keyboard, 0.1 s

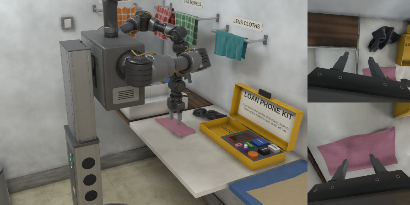R 127 827 1685, 0 100 0, 52 0 -85, 64. L 211 667 1921, 25 97 7, 28 0 -96, 60. Base. Camera 1648, 0 39 92, 100 -1 0

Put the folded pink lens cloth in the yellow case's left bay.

R> f5
